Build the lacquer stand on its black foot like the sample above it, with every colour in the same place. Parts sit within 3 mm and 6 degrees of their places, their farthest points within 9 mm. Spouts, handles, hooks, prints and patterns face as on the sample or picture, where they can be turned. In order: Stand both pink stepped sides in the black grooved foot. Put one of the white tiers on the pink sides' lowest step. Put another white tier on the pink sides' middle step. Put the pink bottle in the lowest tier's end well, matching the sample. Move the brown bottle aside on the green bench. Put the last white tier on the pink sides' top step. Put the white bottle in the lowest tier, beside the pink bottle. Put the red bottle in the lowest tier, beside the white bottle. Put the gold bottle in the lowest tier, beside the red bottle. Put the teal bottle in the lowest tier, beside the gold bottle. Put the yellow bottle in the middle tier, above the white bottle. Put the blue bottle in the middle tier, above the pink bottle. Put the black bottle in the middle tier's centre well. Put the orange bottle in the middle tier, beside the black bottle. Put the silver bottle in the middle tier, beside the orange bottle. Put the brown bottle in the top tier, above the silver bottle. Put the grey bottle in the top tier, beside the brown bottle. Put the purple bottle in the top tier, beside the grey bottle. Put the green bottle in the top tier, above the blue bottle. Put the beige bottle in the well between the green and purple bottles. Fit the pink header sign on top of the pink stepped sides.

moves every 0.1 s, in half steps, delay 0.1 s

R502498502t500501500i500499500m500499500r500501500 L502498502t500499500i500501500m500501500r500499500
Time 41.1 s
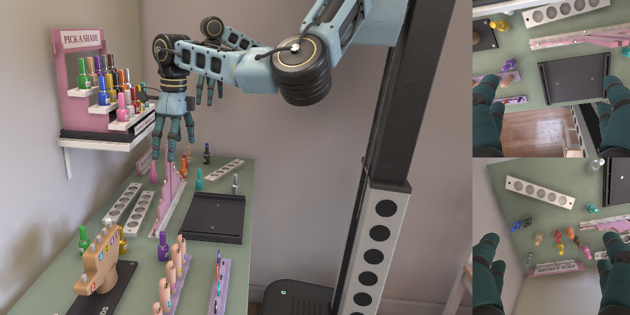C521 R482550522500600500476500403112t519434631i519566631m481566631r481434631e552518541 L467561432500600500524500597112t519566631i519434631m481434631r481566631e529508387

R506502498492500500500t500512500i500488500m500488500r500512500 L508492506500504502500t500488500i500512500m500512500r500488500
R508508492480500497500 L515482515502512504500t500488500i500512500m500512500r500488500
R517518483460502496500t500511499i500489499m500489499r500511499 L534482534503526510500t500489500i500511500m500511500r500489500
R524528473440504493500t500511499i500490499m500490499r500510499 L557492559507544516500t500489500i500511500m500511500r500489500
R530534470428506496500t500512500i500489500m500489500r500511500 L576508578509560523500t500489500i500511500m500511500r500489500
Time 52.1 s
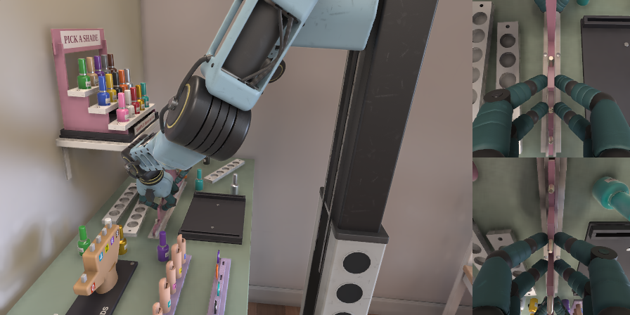C521 R459604477498597474600500493004t519490631i519510632m481510632r481490632e527519511 L456603439504582557600500492004t519510631i519489631m481490631r481510631e492522352

Rt500507496i500486493m500486493r500514493 Lt500495498i500507497m500506497r500494497
Rt500515491i500473484m500474484r500526484 Lt500487493i500520489m500520489r500481490
Rt500521486i500465475m500465475r500534476 Lt500480487i500531479m500531479r500470480
Ri500466477m500466477 Lt500478486i500533477m500533477r500468478
Rt500520488i500467477m500467477r500533477
R501496498 Lm500532478
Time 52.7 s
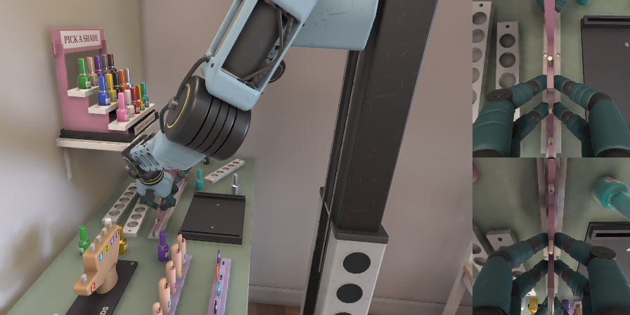C521 R459605477498597474600500493000t519492630i519508631m481508631r481492631e527519511 L456604439504582557600500492000t519507630i519492631m481492630r481508630e492522352

hold
hold
hold
R501478498 L501480498
R504458499500504500500 L503460497500498500500
R513434501501514506500 L511446493498486500500
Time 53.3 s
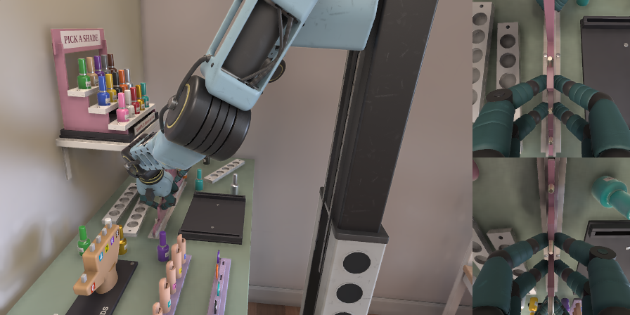C521 R459603476498597474600500493000t519492630i519508631m481508631r481492631e527519511 L456602439504582557600500492000t519507630i519492631m481492630r481508630e492522352

R526418506503528512500 L519446491498472500500
R547410507504548518500e596466541 L527458485498458500500
R563410507505568521500e618462529 L533472484498448500500
R576424498504588518500e630474500 L537482481496442501500
R582446489502604510500e627490465 L540490480496438501500
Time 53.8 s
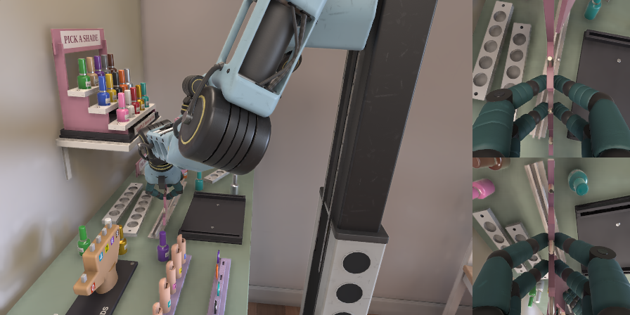C521 R466587478482596480593510465000t519492630i519508631m481508631r481492631e540513518 L460594437491583555599500516000t519507630i519492631m481492630r481508630e498523344

R578474475496612499500e615510429 L542494478496434501500
R575498470489616490500e602520403 L543498475496432501500
R575508468485616489500e597516388 L551500473496430499500
R578508473483614490500e595504383 L557502472496428499500
R572504483488602495500 L565502470498424499500
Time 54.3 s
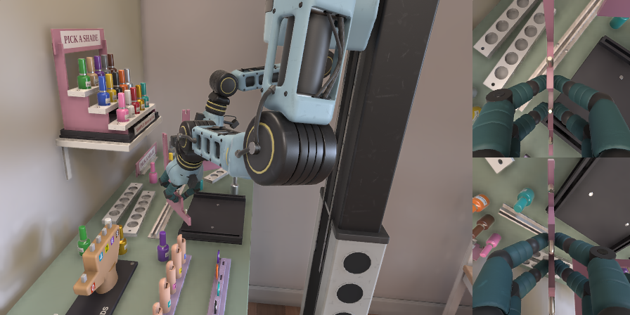C521 R481583473474596493543505410000t519492630i519508631m481508631r481492631e563514506 L468593433469585543582501557000t519507630i519492631m481492630r481508630e518528343

R562506493493584498500 L570504467498422500500e629488539
R545540499498562499500 L574504466500422502500e625480542
R531574501500542498500 L574506466501422504500e616472546
R518588500 L571508469501422506500e607468550
R510578498500510500500 L567510470502426508500e590466550
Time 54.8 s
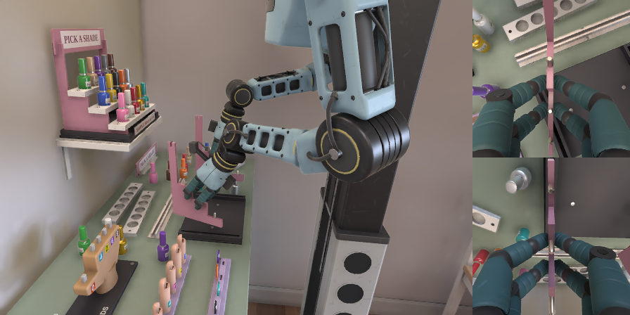C521 R491591473474597501495500400000t519492630i519508631m481508631r481492631e576513488 L482594426451585522542501591000t519507630i519492631m481492630r481508630e543526350

R504550499500504500500 L554520477502440508500
L539528484502458508500
L525526492501476506500
R500502498
hold
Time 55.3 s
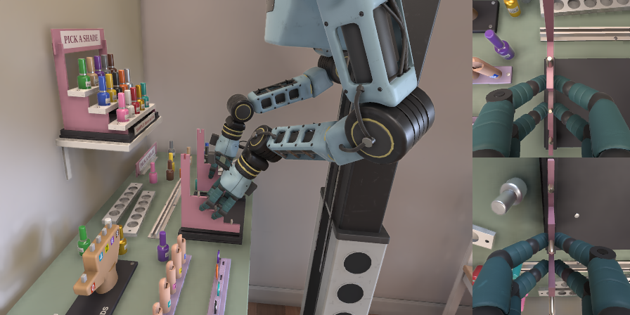C521 R492599473474597502492500400000t519492630i519508631m481508631r481492631e574514485 L490598422443582505509500600000t519507630i519492631m481492630r481508630e555521358

hold
L500500498
Lt500480488i500533476
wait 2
R498500499 L497500497
Rt500519489
